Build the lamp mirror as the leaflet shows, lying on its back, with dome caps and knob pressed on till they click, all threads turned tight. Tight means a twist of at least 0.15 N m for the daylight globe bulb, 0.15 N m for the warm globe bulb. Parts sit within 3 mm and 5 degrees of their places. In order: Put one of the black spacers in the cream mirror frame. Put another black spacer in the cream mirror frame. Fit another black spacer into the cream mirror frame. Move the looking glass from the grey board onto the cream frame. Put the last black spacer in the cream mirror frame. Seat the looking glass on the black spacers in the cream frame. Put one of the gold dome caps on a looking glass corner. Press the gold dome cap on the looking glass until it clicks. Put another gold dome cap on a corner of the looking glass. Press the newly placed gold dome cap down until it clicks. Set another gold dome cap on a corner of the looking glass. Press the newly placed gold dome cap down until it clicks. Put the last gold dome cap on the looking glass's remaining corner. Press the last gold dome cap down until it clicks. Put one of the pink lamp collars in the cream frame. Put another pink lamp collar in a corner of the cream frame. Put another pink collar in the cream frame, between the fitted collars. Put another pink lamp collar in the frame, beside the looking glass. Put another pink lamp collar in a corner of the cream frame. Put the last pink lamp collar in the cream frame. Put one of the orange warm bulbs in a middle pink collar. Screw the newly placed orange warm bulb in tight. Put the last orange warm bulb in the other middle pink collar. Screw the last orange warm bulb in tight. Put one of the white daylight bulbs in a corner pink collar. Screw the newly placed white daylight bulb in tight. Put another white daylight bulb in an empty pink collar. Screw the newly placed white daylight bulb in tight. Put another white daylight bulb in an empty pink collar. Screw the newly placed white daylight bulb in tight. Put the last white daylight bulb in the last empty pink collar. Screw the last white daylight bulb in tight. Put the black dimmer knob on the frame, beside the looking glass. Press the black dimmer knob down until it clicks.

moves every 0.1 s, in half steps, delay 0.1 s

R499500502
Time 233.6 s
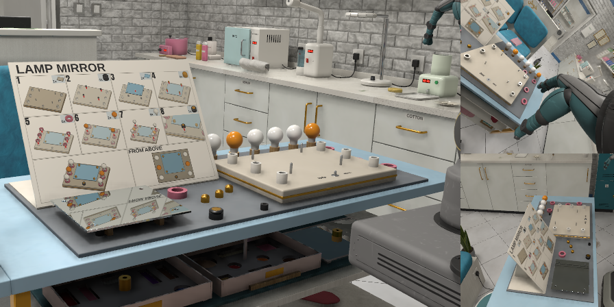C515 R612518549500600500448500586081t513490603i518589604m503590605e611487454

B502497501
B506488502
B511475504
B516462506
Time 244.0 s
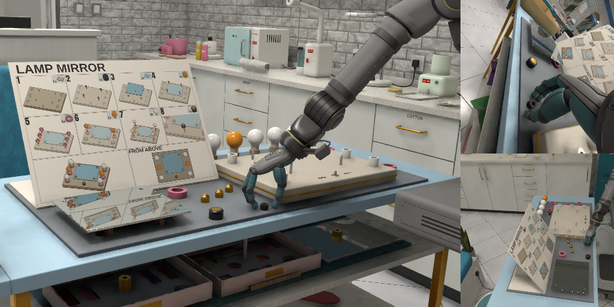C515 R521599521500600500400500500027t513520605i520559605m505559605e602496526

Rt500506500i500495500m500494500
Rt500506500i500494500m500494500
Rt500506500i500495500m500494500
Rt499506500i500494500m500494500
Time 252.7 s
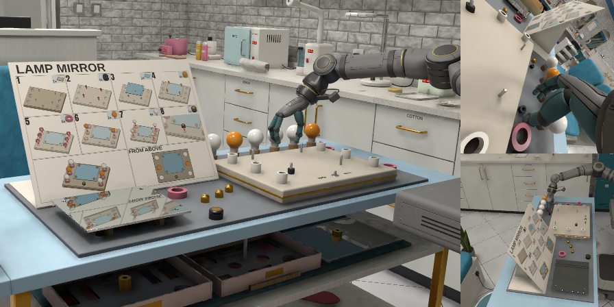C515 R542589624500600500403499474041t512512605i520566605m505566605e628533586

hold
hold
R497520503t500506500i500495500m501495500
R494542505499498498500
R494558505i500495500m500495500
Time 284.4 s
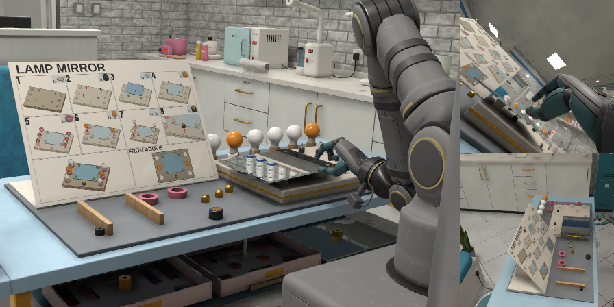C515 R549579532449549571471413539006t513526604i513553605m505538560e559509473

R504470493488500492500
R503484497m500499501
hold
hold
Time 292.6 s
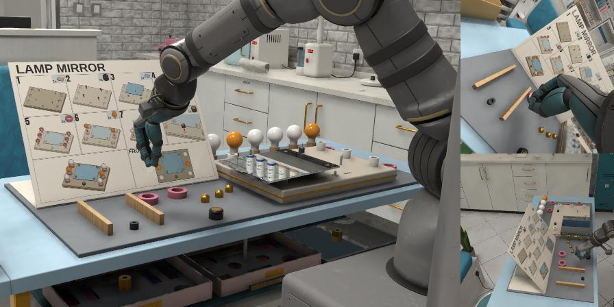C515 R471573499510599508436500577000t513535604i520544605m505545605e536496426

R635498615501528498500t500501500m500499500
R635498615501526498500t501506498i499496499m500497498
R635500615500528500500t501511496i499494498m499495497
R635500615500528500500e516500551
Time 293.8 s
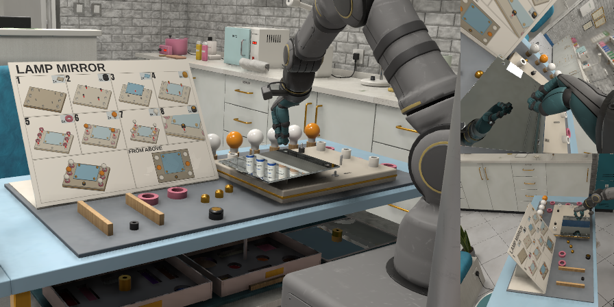C515 R534573553513599503475501597000t513536604i520542605m506543605e547497453

R634502612502526501500
R636506613502526501500
R627518606502526501500
R613536596500524500500
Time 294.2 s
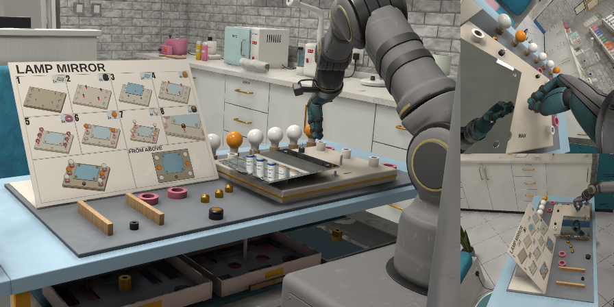C515 R556573571513599501490500599000t513536604i520542605m506543605e552505467

R585550573500518500500
R553558545
R525548522
hold
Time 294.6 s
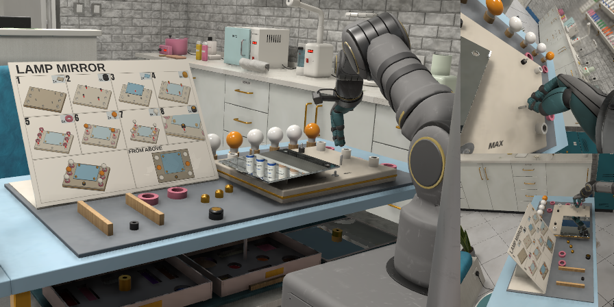C515 R569581582513599499499501600000t513536604i520542605m506543605e558518479

R501512502
hold
hold
hold
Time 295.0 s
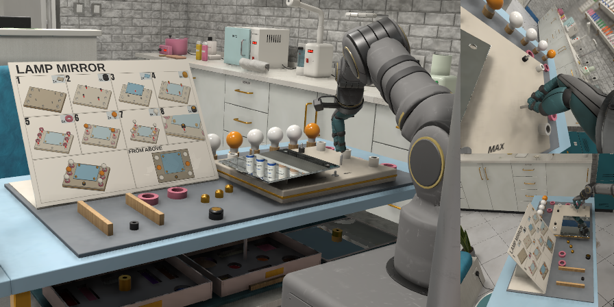C515 R570583583514599500499500600000t513536604i520542605m506543605e559520481

R488490490502498501500t500503499i499499499m500499499
R473482478502494501500t500496500i501505501m500506500
R447478453501486502500t500484501i502515502m501516501
R422480431499478502500t500478501i501519501m501519501
R401486412499472504500t500481500i500517499m500517500e470426431
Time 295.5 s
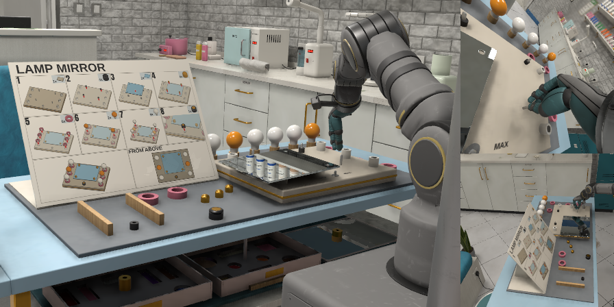C515 R566581580513599501497499600004t512532604i521547606m506549605e557516478

R386492400499468504500i499512499
R379496393499466504500i499507499
R377498393497466503500
R378500391497464503500
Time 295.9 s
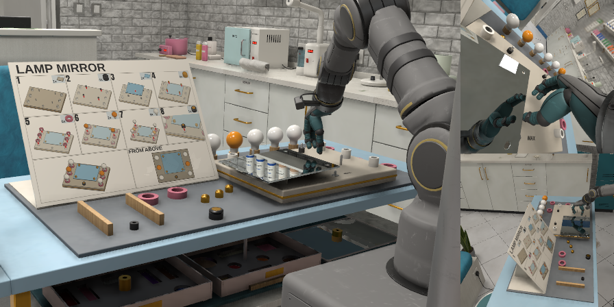C515 R549580566511599503481499598039t512513604i520565606m506565605e553504466

R377500393496464505500
R376500390496464505500
R375500392496466505500
R375500392497466503500
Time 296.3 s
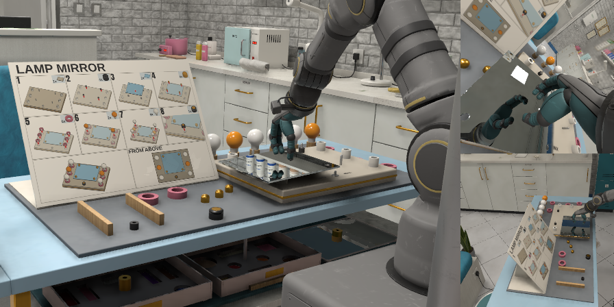C515 R530580549508600504462499592041t512513604i520566605m506566605e553496456

R377500393497466503500
R377498393497466503500
R377500393496466505500
R377498393496466505500
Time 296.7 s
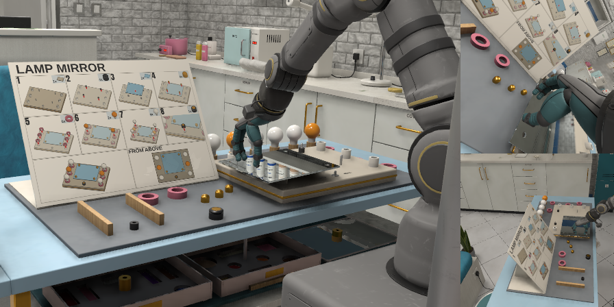C515 R510580531506600504445499584041t512513604i520566605m506566605e552493448

R377500393494466505500
R377498393495464503500
R377500393495464503500
R379502393497464503500
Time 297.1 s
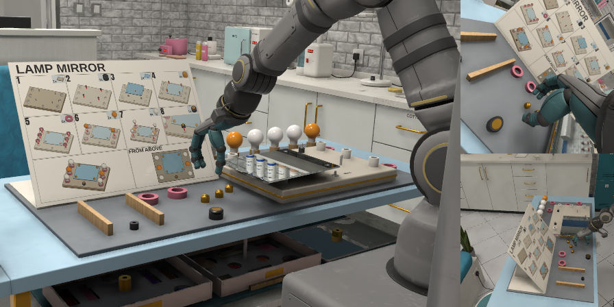C515 R490580514503600503431500572041t512513604i520566605m506566605e550492443

R379508395497466503500
R389520403497470503500
R404536415497474503500
R432546440497480503500
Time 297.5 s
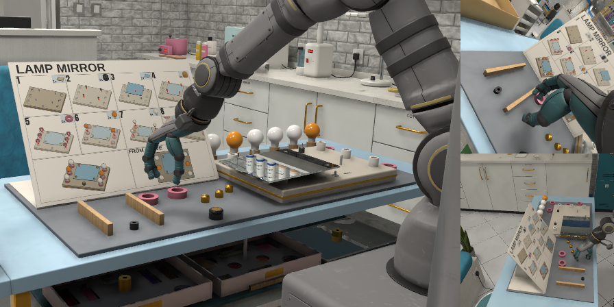C515 R471581498501600502418500558041t512513604i520566605m506566605e544494440

R458546465
R482534484
hold
hold
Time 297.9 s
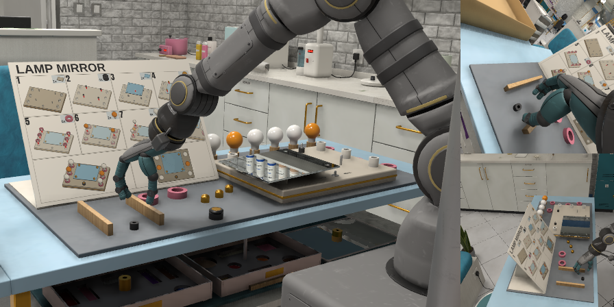C515 R462588490500600501414500550041t512513604i520566605m506566605e539497442

hold
hold
R500522500498498499500t500503500i500497500m500497500
R499544498t500506500i500495500m500495500
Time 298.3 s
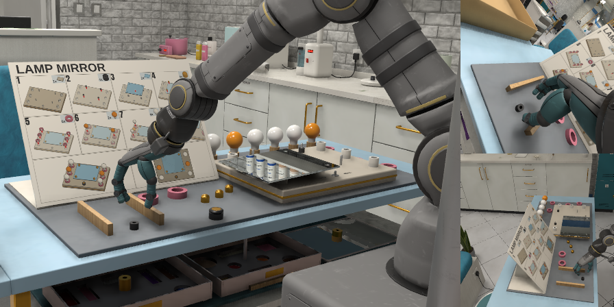C515 R462589489500600501414499550041t512513604i520566605m506566605e539497442

R499558498i500495500
R499556498t500505500i500495500m500496500
R501538498i500498500
R502522501t500501500i500498500
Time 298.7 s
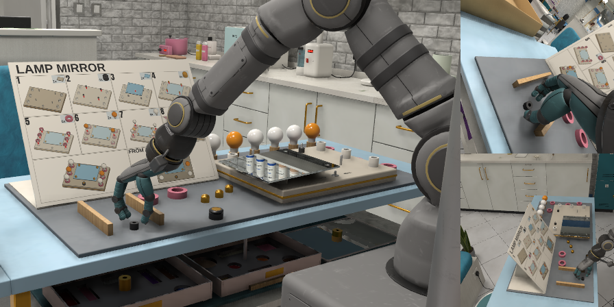C515 R461597489500600500413500549029t513519604i520560605m506560605e537500445

Rt500502500m500499500
Rt501506499i500496499m499497499
Rt500500501i500500501m499500500
Rt500499500i500501500
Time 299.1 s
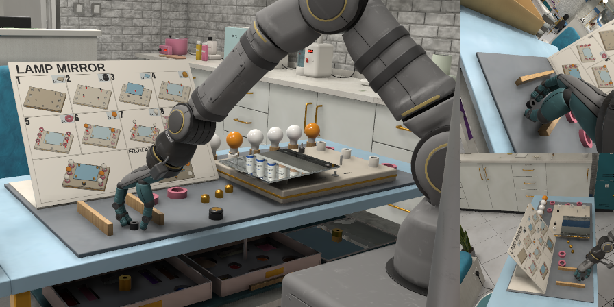C515 R461599489500600500413500549023t513522604i520558605m505558605e536501446

Rt500503500i500496500m500496500
R502500501t500505500i500494500
Ri500495500
Rt500504500i500495500m500496500
Rt500505500i500494500m500496501
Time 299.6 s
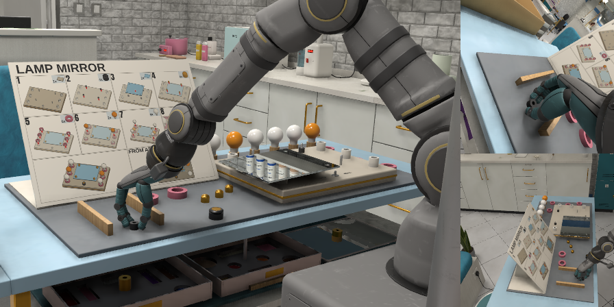C515 R461599489500600500413500549017t513525605i520554605m505554605e536501446

Rt500505500
Rt500505500i500494500m500495500
Rt500501499i499498499m500499499
Rt500506498i499497499m500498499
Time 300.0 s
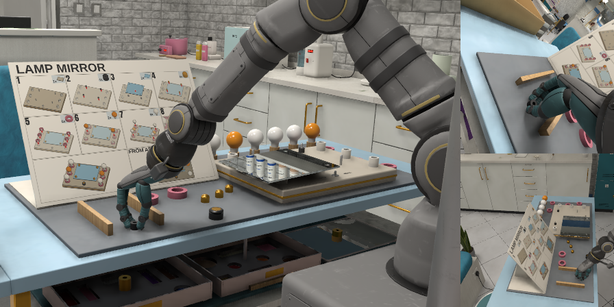C515 R461599489500600500413500549010t513528605i521549606m505551606e536501446

Rt501510496i499496498m500497498
Rt501513496i499494498m500495498
Rt501511497
R500496500
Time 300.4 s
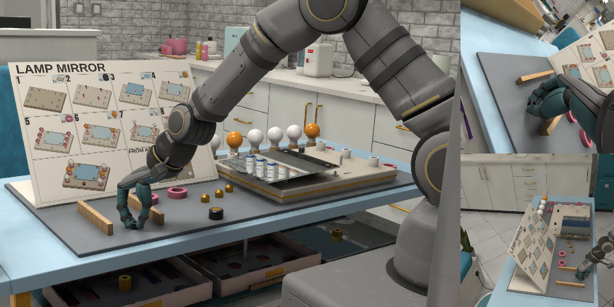C515 R461599489500600500413500549008t513529604i520549606m505551605e536501446

R500478500
R501454502
R508416509e525468466
R522388519500504500500t501509497
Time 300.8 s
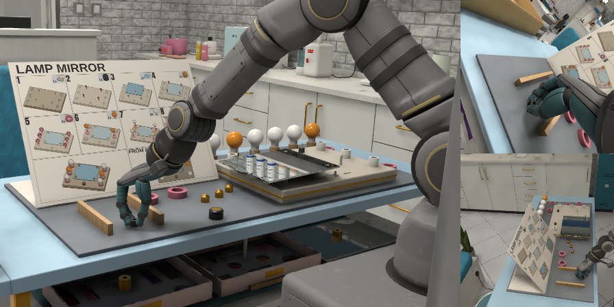C515 R461597489500600500413500549008t513530604i521549606m505550605e537500445

R545378538500512500500t501507498i499495499m500496499
R572386561498520499500i499495498
R596418585498528499500t502509497m500496498
R614448600498532499500t502510497i498494498m500495498
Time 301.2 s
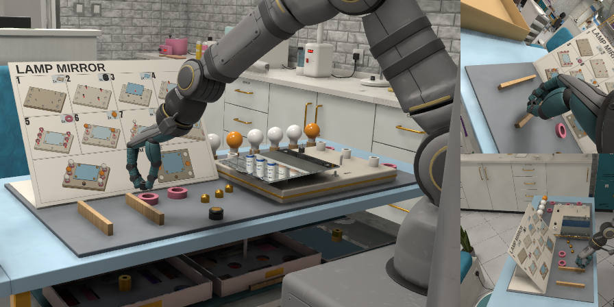C515 R467579493500600500416500553008t513529604i521549606m505551606e544494439

R625476608500534500500i498494498
R630490611500534500500
R632498612500536500500
R631500614501536498500
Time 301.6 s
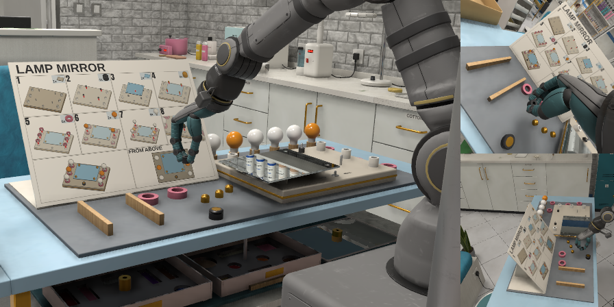C515 R485573509499600499426500568008t513529604i520549606m505550605e551490440

R632500612501536498500
R630500611501536498500
R630500611500536500500
R629500613500536500500
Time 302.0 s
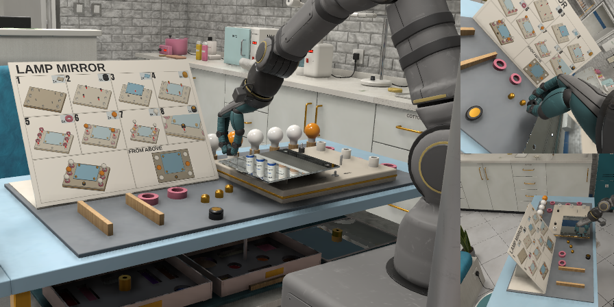C515 R506573527500600499441500581008t513529604i520549606m505550605e555491445

R631500614500536500500
R632500612500534500500
R630500611500536500500e501532559
R630500611502536499500e500538565
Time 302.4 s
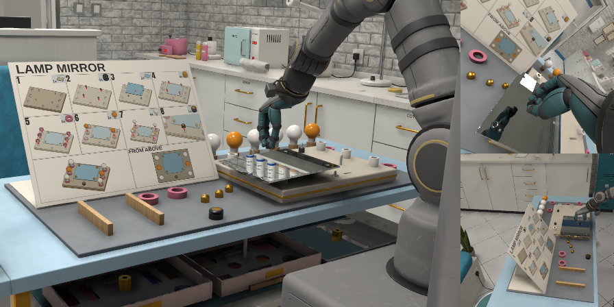C515 R526573545500600499458501591008t513529604i520549606m505550605e556494453

R630500611502536499500e502546570
R630500611502536499500
R630504611500534500500
R626510608500534500500
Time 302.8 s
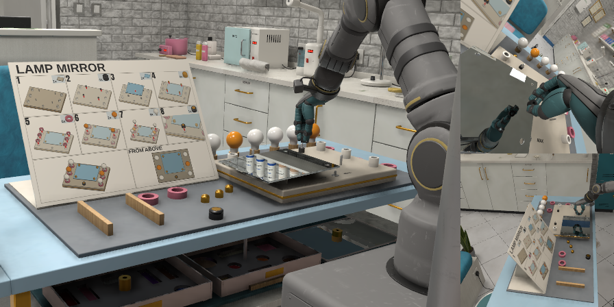C515 R547573562500600499476501597008t513529604i520549606m505550605e557500464

R616526601502532501500
R600542586502528501500
R570554560502520501500
R540556535
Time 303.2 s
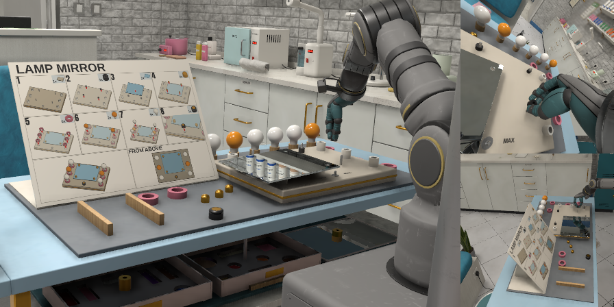C515 R566576579500600499494501600008t513529604i520549606m505550605e561513477

R516540515
hold
hold
hold
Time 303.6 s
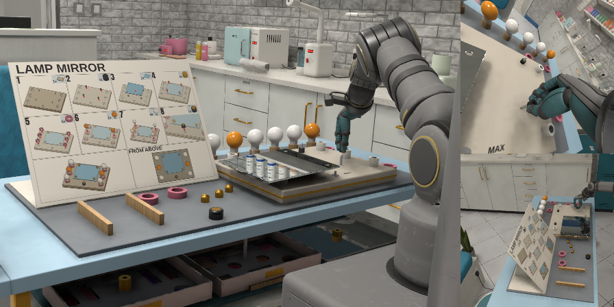C515 R571583583499600499499501600008t513529604i520549606m505550605e564519481

hold
R498500499
R496502499501502498500
R494504498
R497508497
